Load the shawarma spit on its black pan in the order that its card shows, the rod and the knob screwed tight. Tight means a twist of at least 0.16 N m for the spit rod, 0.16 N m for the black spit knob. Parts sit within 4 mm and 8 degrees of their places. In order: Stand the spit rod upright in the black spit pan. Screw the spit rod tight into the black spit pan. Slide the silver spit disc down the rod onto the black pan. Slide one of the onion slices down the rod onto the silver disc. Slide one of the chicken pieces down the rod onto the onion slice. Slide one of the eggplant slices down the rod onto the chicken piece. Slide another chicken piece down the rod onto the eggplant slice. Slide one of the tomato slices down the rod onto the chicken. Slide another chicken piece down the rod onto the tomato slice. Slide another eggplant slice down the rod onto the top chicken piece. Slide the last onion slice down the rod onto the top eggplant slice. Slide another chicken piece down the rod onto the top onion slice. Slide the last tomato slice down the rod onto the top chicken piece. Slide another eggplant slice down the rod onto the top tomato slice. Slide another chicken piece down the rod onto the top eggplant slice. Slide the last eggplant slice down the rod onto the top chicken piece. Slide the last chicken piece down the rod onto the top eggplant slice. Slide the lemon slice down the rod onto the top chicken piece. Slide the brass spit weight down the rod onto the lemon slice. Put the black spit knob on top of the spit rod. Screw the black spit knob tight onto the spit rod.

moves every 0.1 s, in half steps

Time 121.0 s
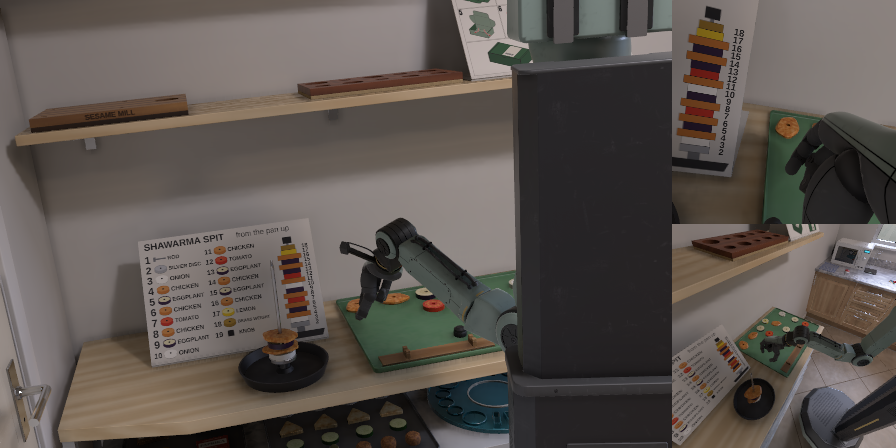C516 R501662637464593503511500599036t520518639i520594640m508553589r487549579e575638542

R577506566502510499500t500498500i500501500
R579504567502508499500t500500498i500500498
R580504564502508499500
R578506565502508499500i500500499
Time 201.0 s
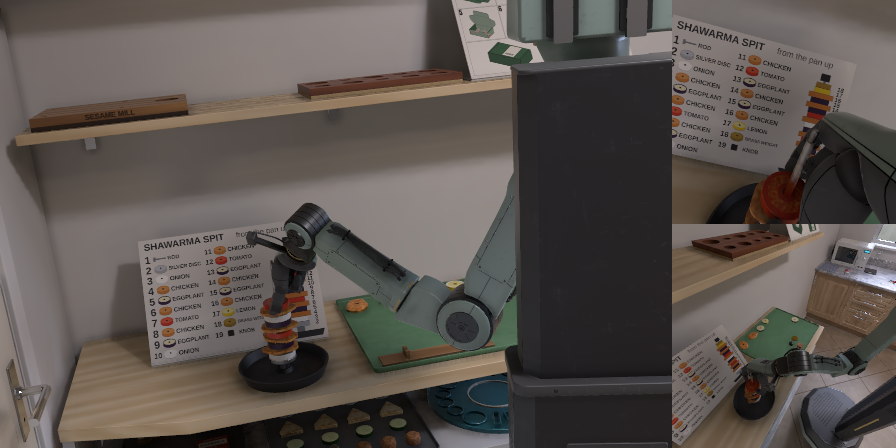C516 R454643608464593503500497600036t518519640i520594641m508554578r487551569e549630544

R520496501t501498500m500498509r500499506
R541496505498500501500t501497501i500501500m500500507r500499506
R569496515496502500500i500501500m500500504r500498505
R582500531496506500500t500499500i500500499m500500503
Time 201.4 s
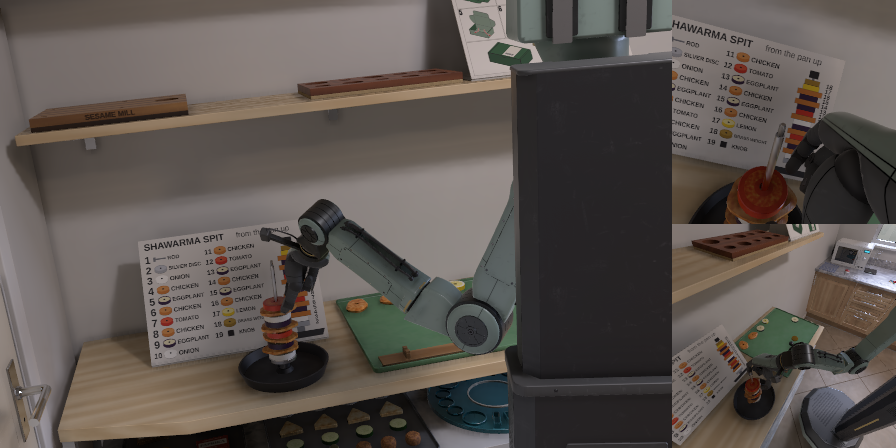C516 R463642610464593502501499600039t519516641i520596642m508552588r487549577e554632544

R581510551498512501500t500500499m500500502r500499502
R575516567500516500500r500500501
R571520573500518500500
R569522573502518499500
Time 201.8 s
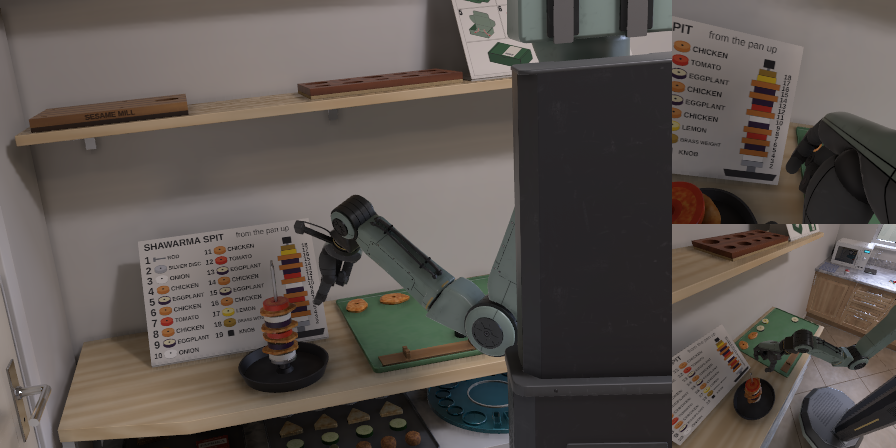C516 R480645623464593504512500599039t520516640i520596641m508552589r487548579e562634546

R567522574502518499500
R567520574501518497500
R570520575502518499500
R568520576502518499500
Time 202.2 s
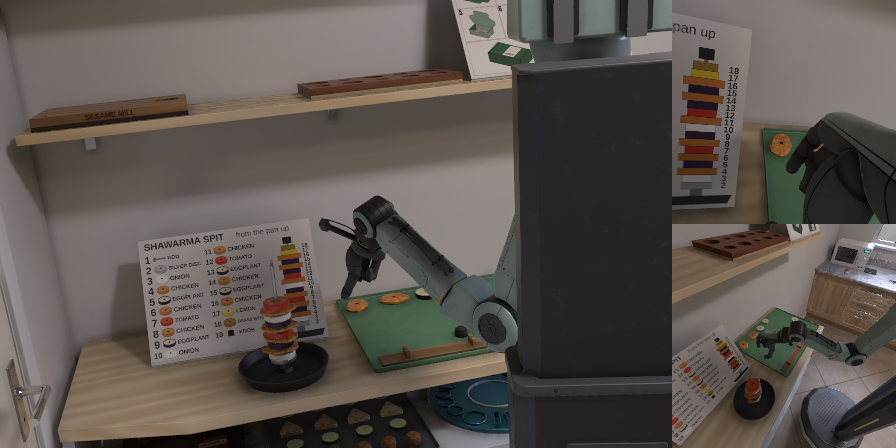C516 R495650641465593509525499597039t520516640i520596641m508552589r487548579e566635549

R567522574502518499500
R567522574502518499500
R567522574502518499500
R567520574502520499500
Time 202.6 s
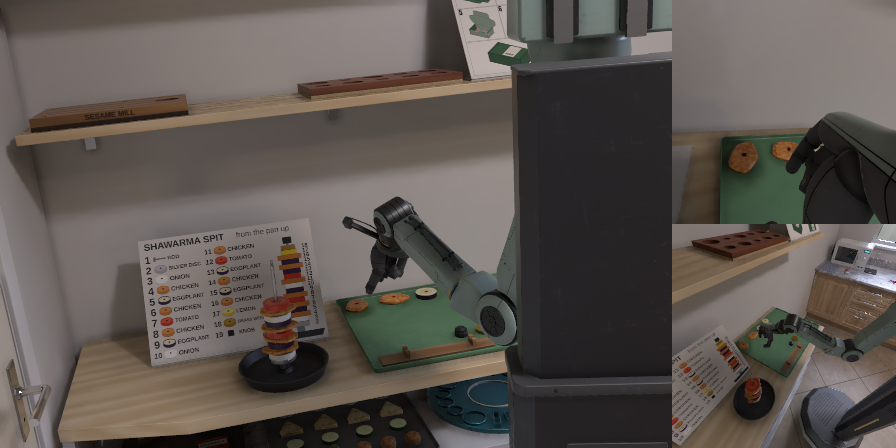C516 R511655657467593514537499593039t520516640i520596641m508552589r487548579e569634554

R567520574504520498500
R568520576504518498500
R568522576502518499500
R567520574502518499500
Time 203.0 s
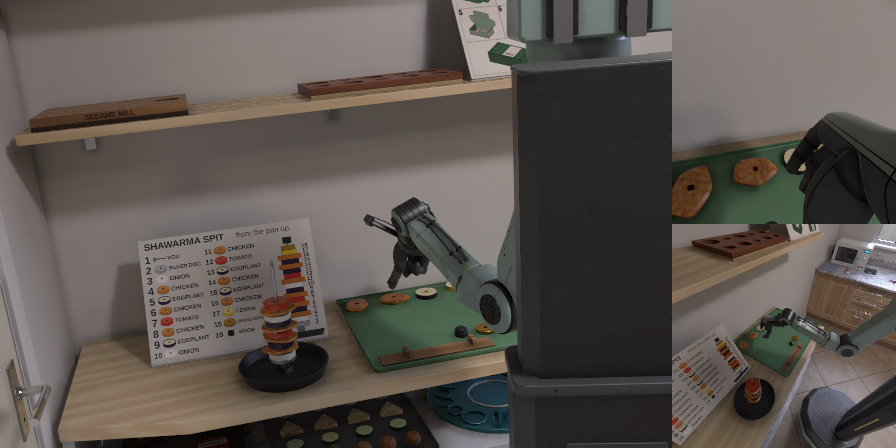C516 R526660675469593519550499587039t520516640i520596641m508552589r487548579e570632562

R567520574501518497500
R564522573501518497500
R561524570502518499500
R551524557504514498500
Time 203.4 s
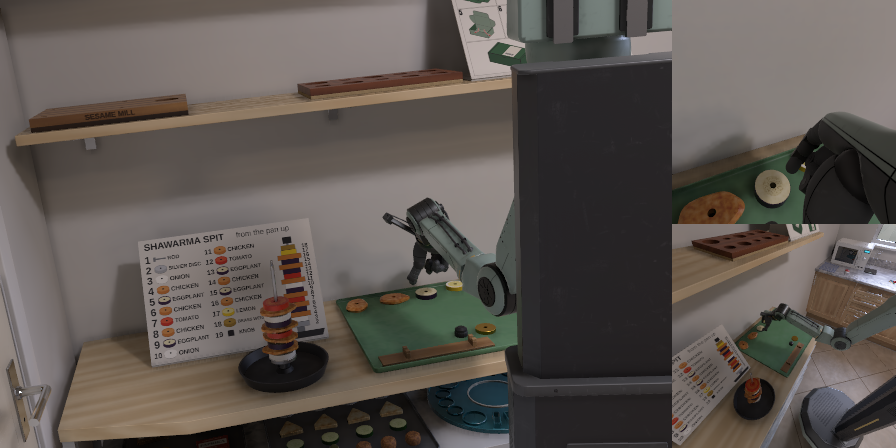C516 R539664689472593522559498580039t520516640i520596641m508552589r487548579e572627572

R533518538504510498500
R517510521502506499500
hold
R500500500
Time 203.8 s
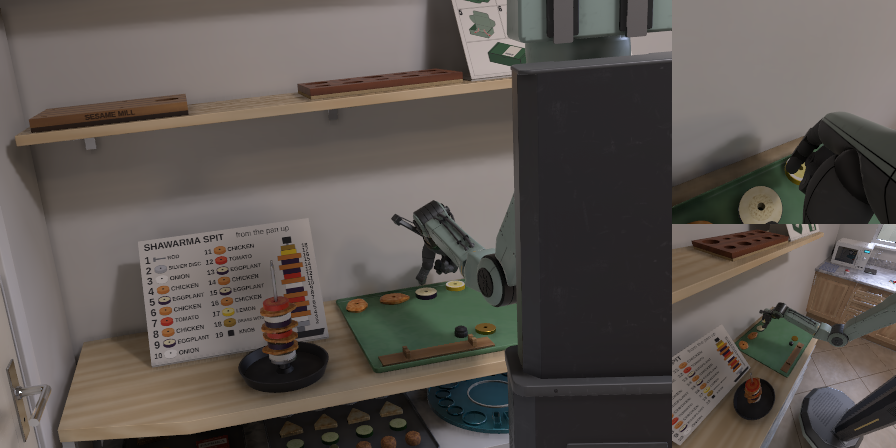C516 R546668697474593525565498576039t520516640i520596641m508552589r487548579e572625576

hold
R500500500
R499506503
R495518504
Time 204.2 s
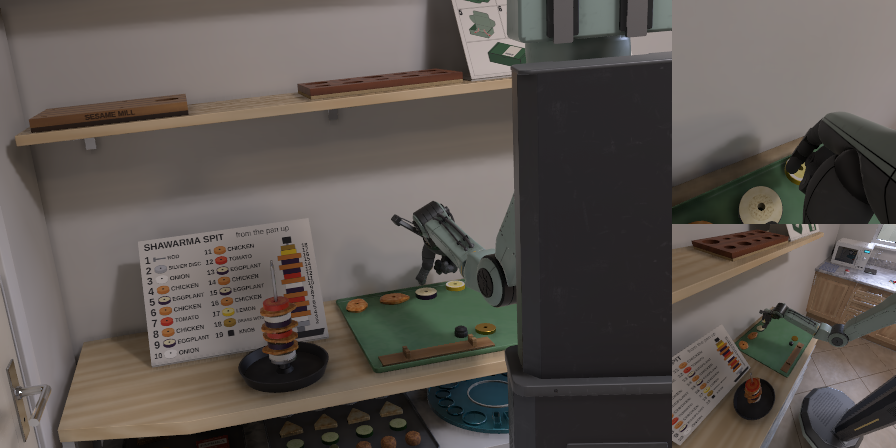C516 R546668697474593525565497576039t520516640i520596641m508552589r487548579e572625576

R490532508
R486544512
R486546512
R489538511
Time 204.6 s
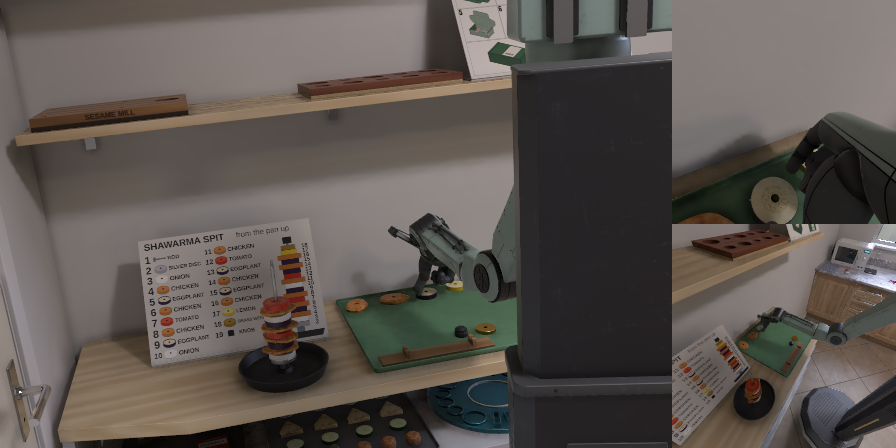C516 R543677699474593525565497576039t520516640i520596641m508552589r487548579e570624578

R494526507
R498514501
R499512498t501503495i501497495
R498516501t501505492i502495492
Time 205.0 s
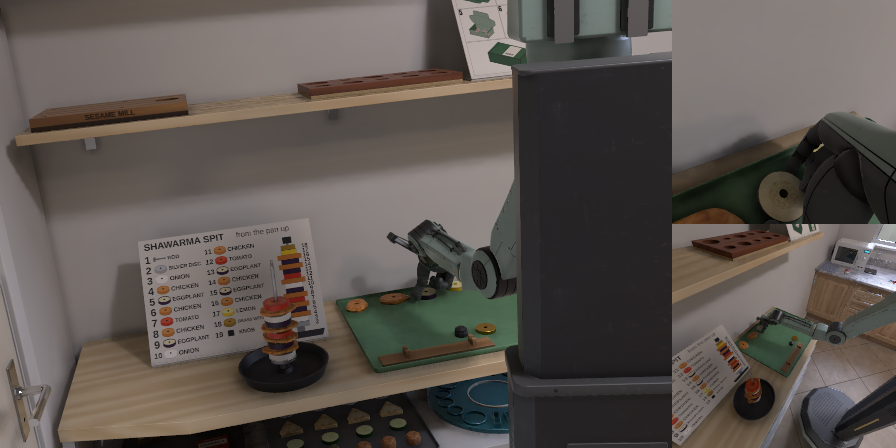C516 R542680700474593525564498576037t521517638i520595640m508552589r487548579e570623579

R499516503t501505492i502496492
R499512503t500503497i500499500
Rt499501503i500498503m500500499r500500499
R500504500t499502505i500496503m500500496r500500496
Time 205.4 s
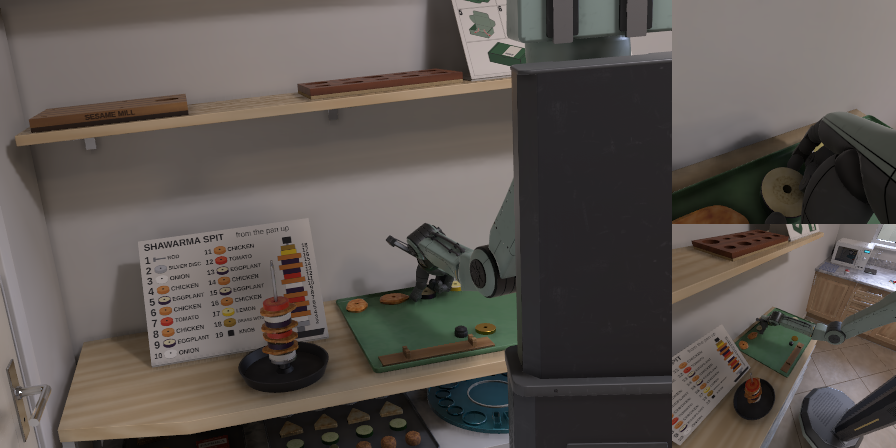C516 R542682701474593525565497576032t522521632i521593635m508552589r487548579e569622580

Rt499502503
Rt500503499i501494497m500500496r500500496
Rm500500496r500500497
R501504497t500503499m500500496r500500497
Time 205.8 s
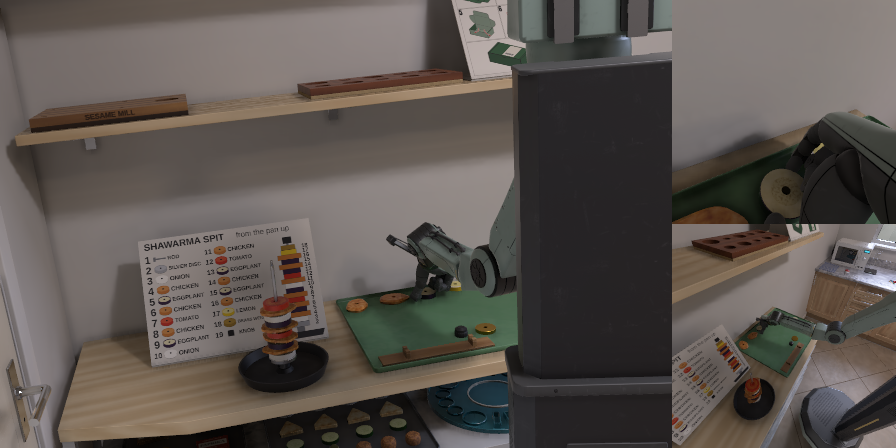C516 R542682701474593525565498576031t521521633i521591635m508553584r487549574e569622580

R503486497i500497499m500500496r500501497
R500462489m500500496r500501497
R492434480500496500500
R476424462500492500500i500497499m500501497r500501497
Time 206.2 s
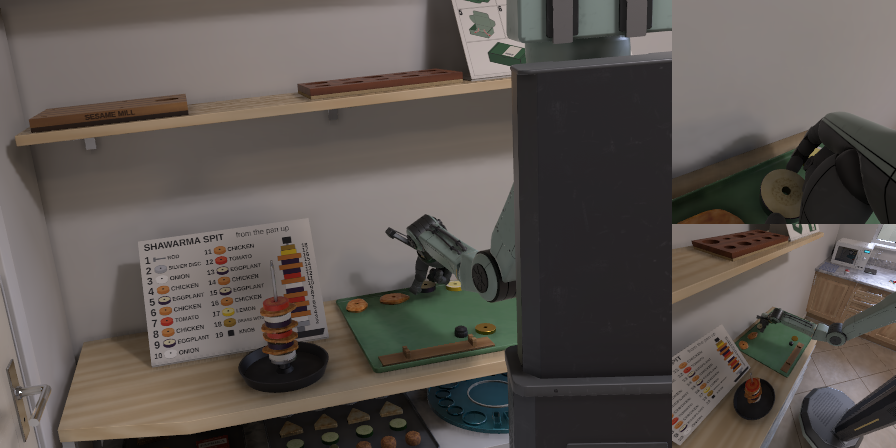C516 R541674698474593525564497577031t521522633i521590634m508553579r487550571e570624577

R455430447500488500500
R439440436500486500500
R434444434500484500500
R432444433498484501500
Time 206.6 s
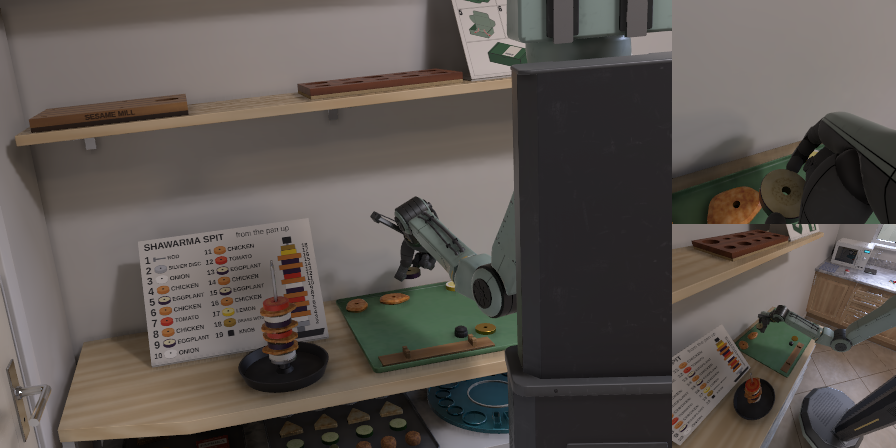C516 R529660685472593523556496583031t521522633i521590634m508554577r487550568e569628569

R432444433497484499500
R433444432497482499500
R434444434498482501500
R432442435498484501500t501503499m500500499r500501500
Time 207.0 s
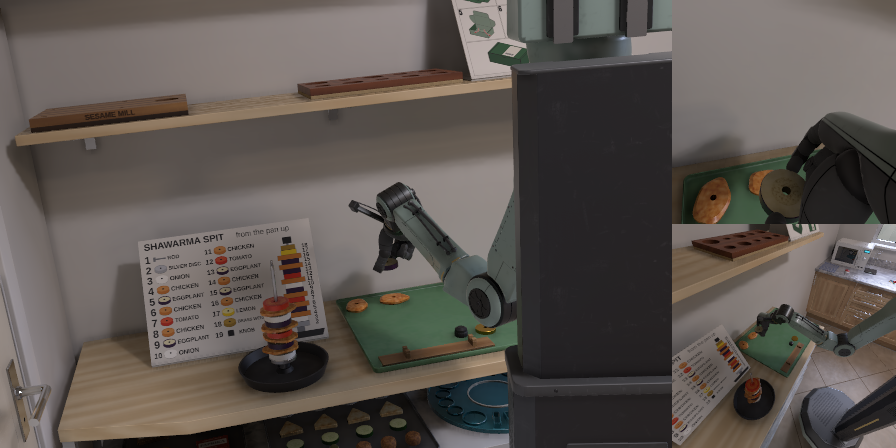C516 R515647670470593519545496589030t521522633i521590634m508554577r487550568e565630563

R432442433498484501500
R432442433498482501500
R432444433498482501500
R432442433498484501500
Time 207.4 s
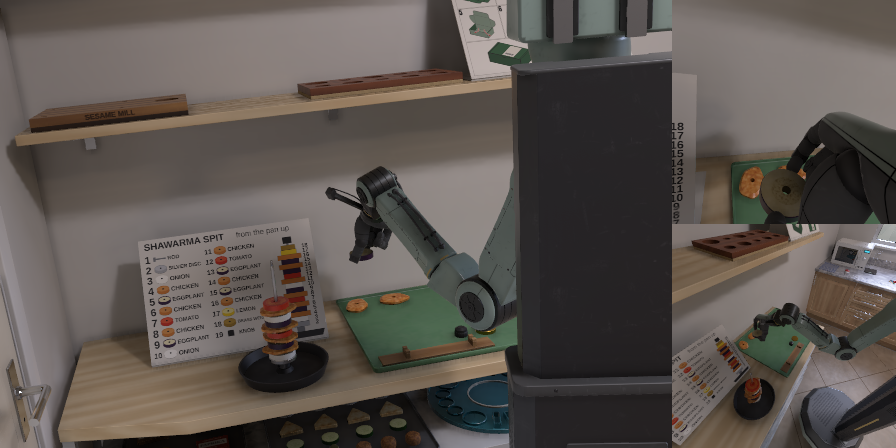C516 R500635655467593515534497594030t522522633i521590634m508554576r487551568e559629561

R432442433498484501500
R433444432500484500500
R433442432500482500500
R431446431498482501500
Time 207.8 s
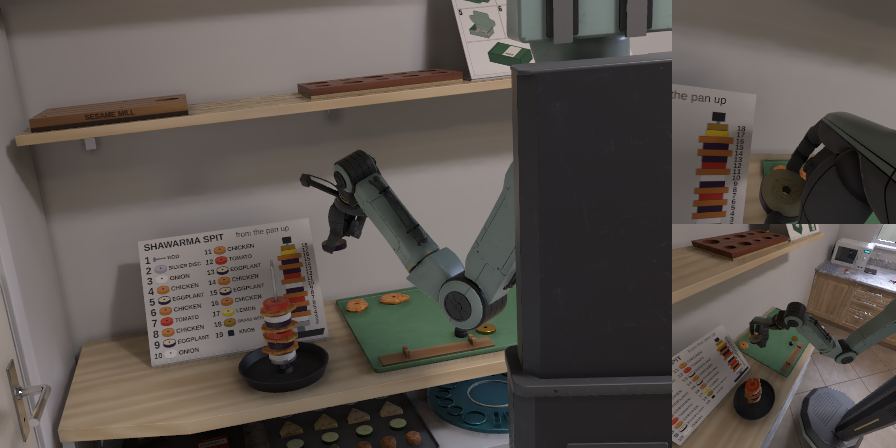C516 R485622640466593512523496597030t522523633i521590634m508554576r487551568e551627559

R428452430498484501500
R427462428498484501500
R426474424498482501500
R426488424498482501500
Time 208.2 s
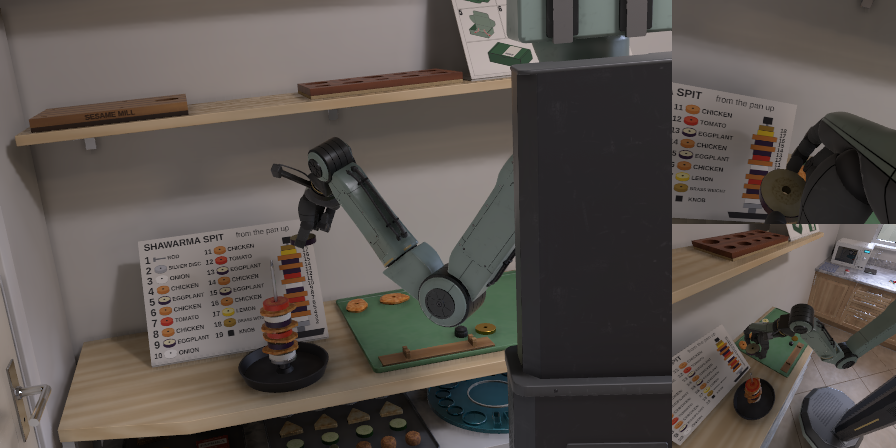C516 R469614623465593507511497599030t522523633i521590634m508554576r487551568e542623556

R428500426500484500500
R439506436500486500500
R458506456498490501500
R478502477
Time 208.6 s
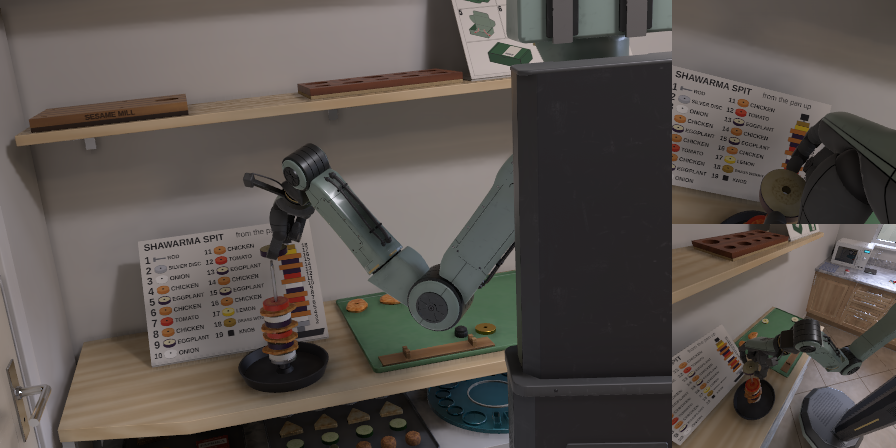C516 R456615609465593503501497600030t522523633i521590634m508554576r487551568e537622550

hold
R500500500
hold
R500500500500498500500
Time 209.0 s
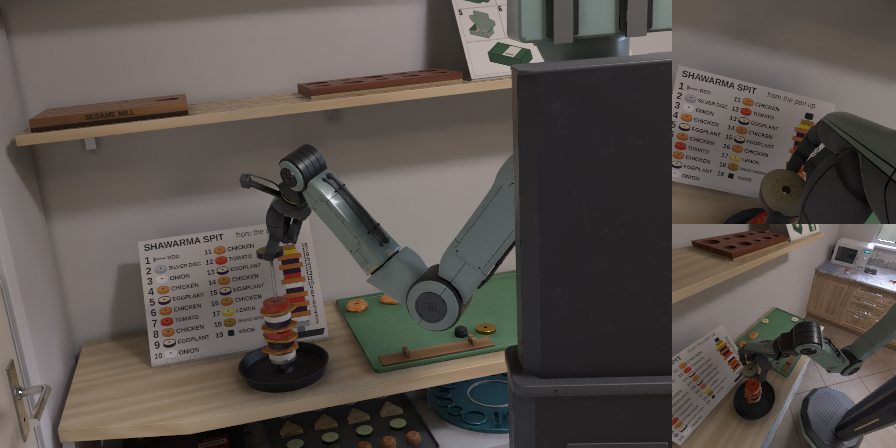C516 R454615608464593503500497600030t522523633i521590634m508554576r487551568e536622550

hold
hold
R500508500
R500518500
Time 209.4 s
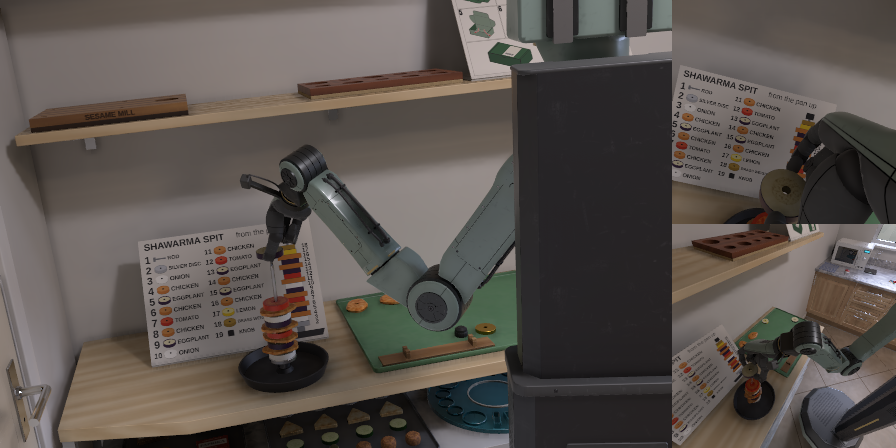C516 R454616608464593502499497600030t522523633i521590634m508554576r487551568e537622550

R500526500
R500528500
R501518502
R502506504
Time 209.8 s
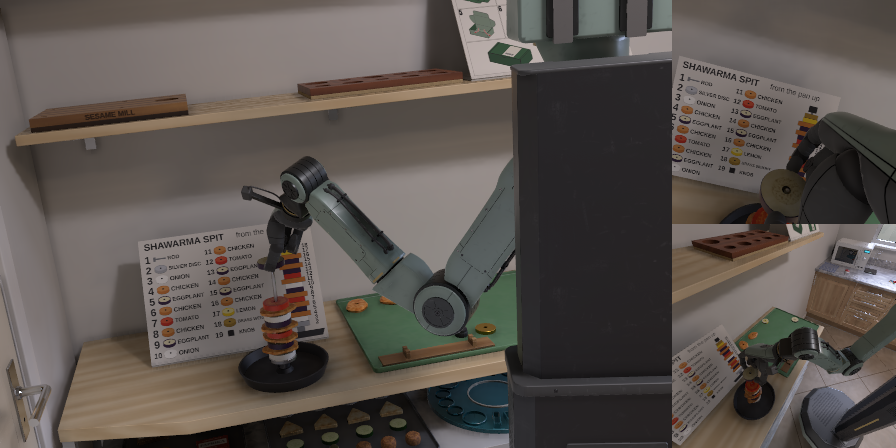C516 R454621608464593502499497600030t522523633i521590634m508554576r487551568e539624549

R503500501
R503502497
R500502494
R495502498
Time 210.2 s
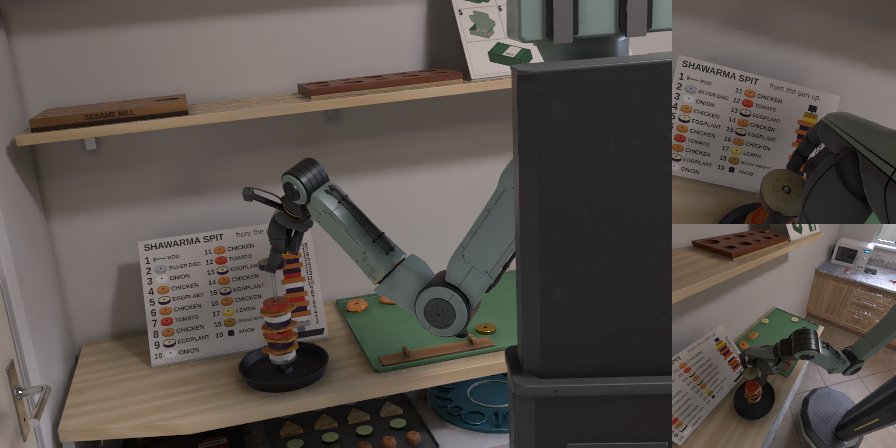C516 R455621608464593502499497600030t522523633i521590634m508554576r487551568e540624548

R496508500i500497499
R501520502
R503542501t500502499
R502558499
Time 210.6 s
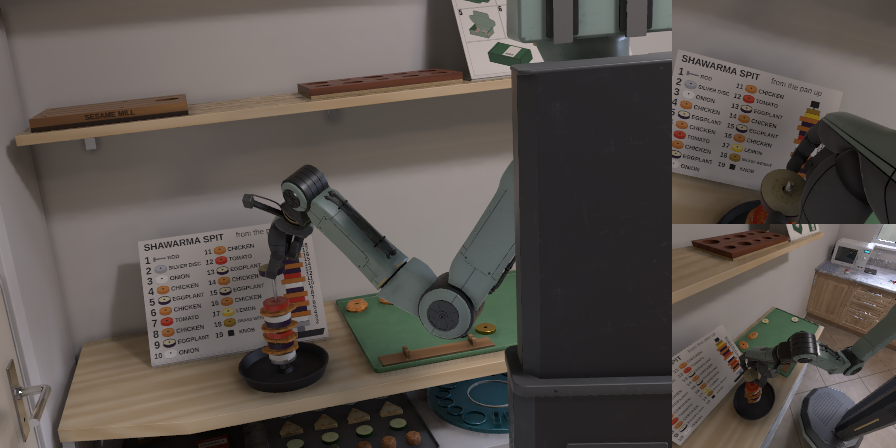C516 R454625608464593502499497600030t522523633i521590634m508554576r487551568e542626548

R502564499
R500560500i500497499
R500546500
R502526499i500498499
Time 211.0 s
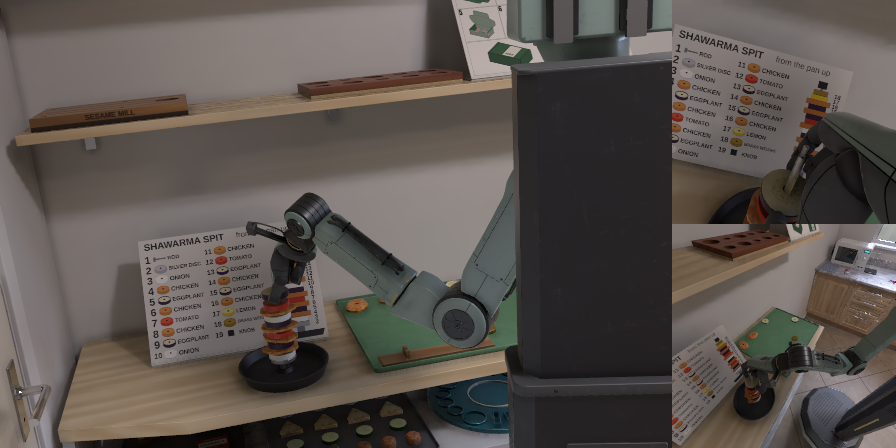C516 R454639608464593502499497600029t521523632i521589634m508554576r487551568e548629545

Rt500501500i500499500
R500498500t500500501i500500501
R500494500t499499502i499501502
R500494500i499501503
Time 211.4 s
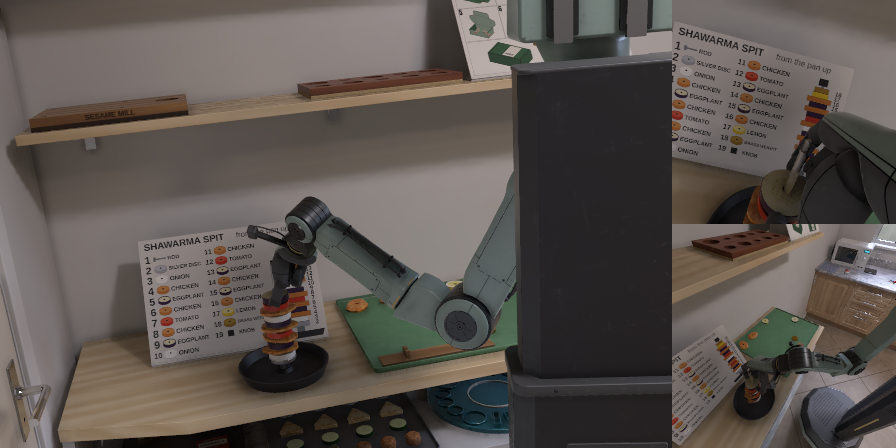C516 R454640608464593502499497600031t521522633i521590634m508554576r487551568e548629545

Rt498499502i499501503
Rt499497506i499502506
Rt499496508i499504507m500499504r500499503
Rt499496505i499504505m500500507r500499506
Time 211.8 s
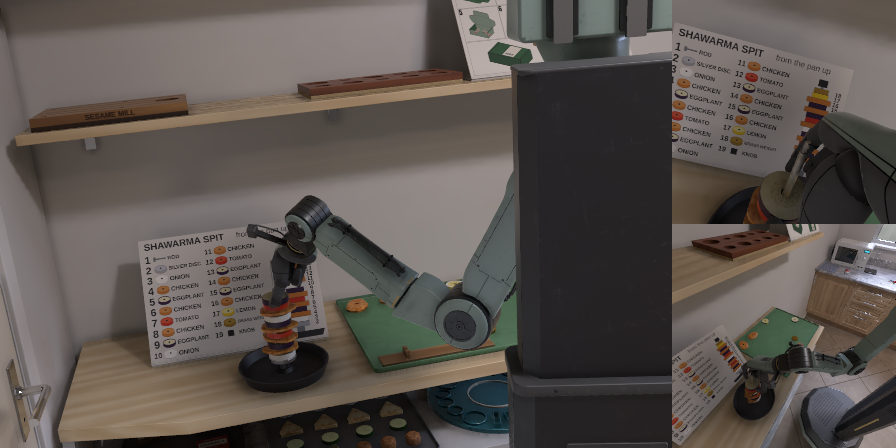C516 R454639608464593502499497600036t520519639i520594642m508553577r487551569e548629545

Rt500498501i500501499m500500507r500497508
R511498500t500496503i500503503m500500507r500499506
R526496500498502501500t501495507i500506507m500499506r500499505
R551496509498504501500t497491507
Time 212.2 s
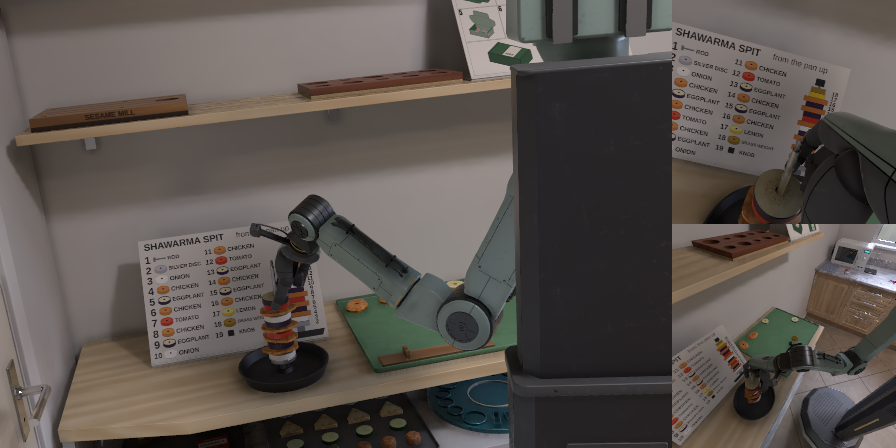C516 R456639608464593502500497600041t519515643i519598644m508553586r487549577e549630545

R574498524496510500500t497493504i500507503m500500503
R581508545496520500500t500496501i500504501r500500501
R570518566500528500500t503498500
R562526578500534500500
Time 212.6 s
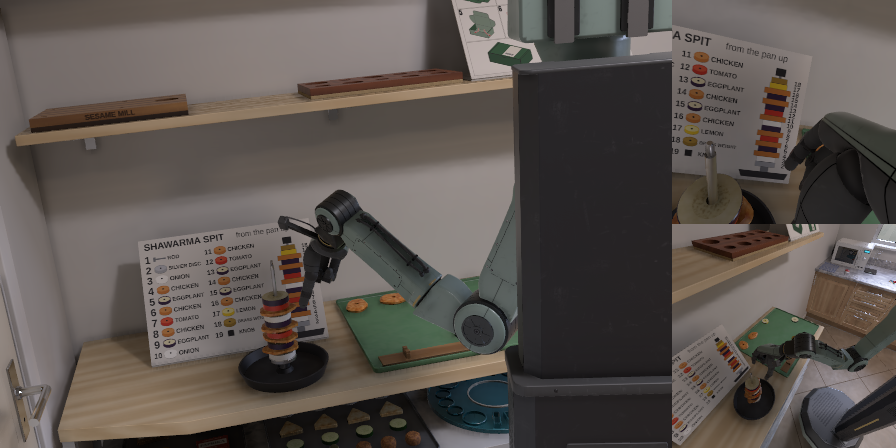C516 R473640618464593506514499599053t519507648i519606650m508552589r487549579e557633546

R557528582499536498500t501499500
R556528585501536497500
R556528585502536499500
R556528585502536499500
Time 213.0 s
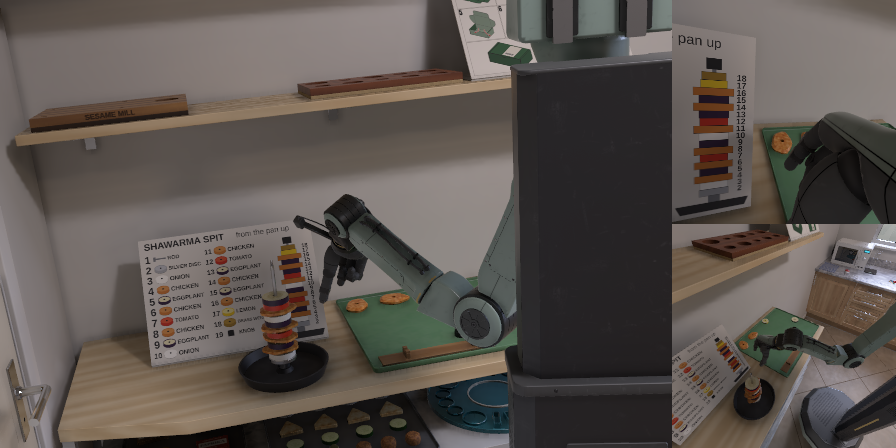C516 R486647637467593514540500592054t520506648i519606650m508552590r487549579e558632551

R556528583504536498500
R556528583504538498500
R556526583502538499500
R556526585502536499500
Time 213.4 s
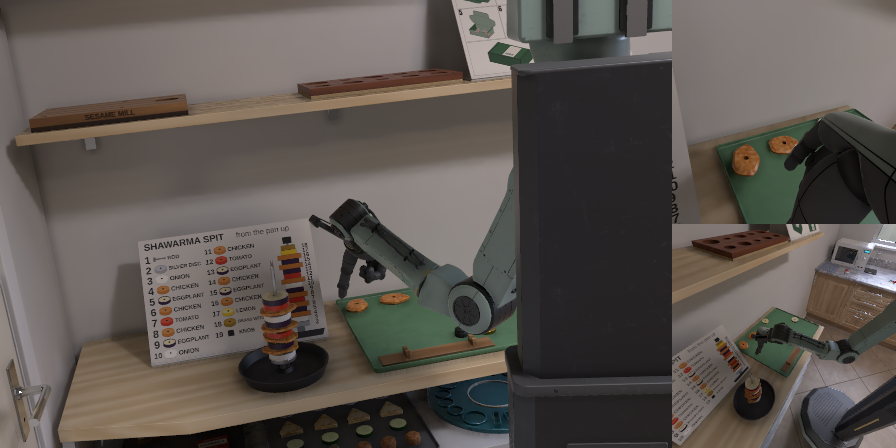C516 R499653656473593524564499577054t520506648i519606650m508552590r487549579e556629559

R557528587501536497500
R555528586501538497500
R555526586502538499500
R552526580502534499500
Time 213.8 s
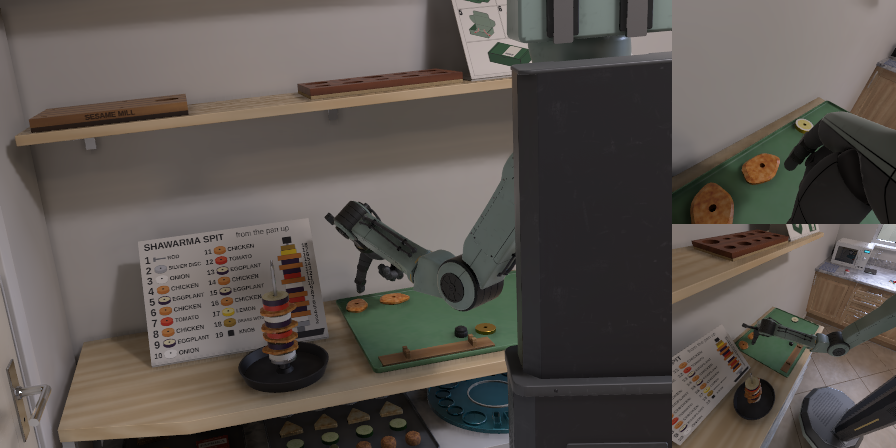C516 R510659673480593529581499559054t520506648i519606650m508552590r487549579e553622571

R547528574502532499500
R539524558502526499500
R527516541501518497500
R513508521501510497500
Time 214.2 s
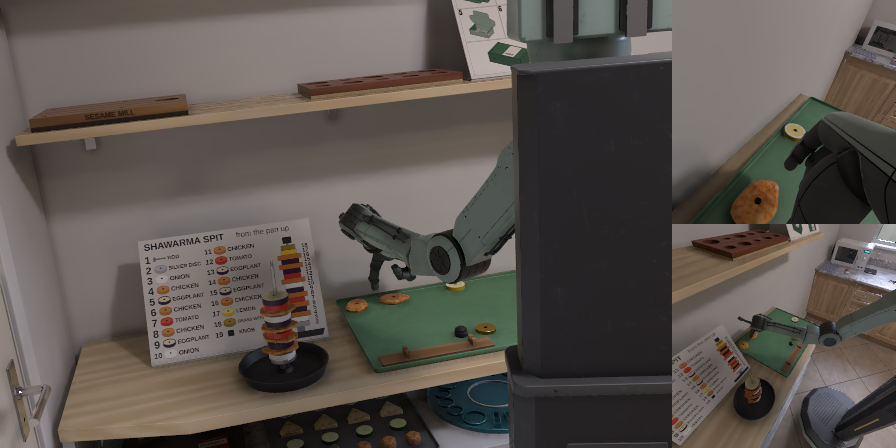C516 R521665689488593534592498539054t520506648i519606650m508552590r487549579e550613583

R503502507502504499500
hold
hold
R498512505
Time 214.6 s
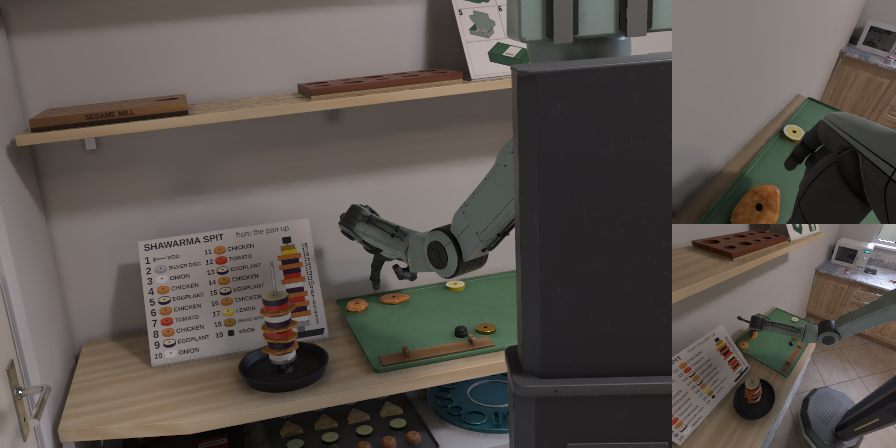C516 R521666690489593534593497537054t520506648i519606650m508552590r487549579e549612584

R496528510
R495540515
R494546517
R495542515
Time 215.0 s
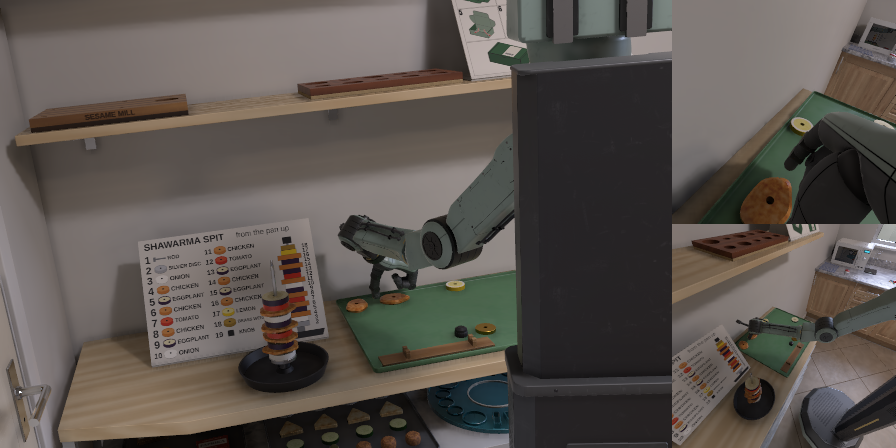C516 R520674693489593534593497537054t520506648i519606650m508552590r487549579e547607588

R496530510
R498518505
R501510502
hold
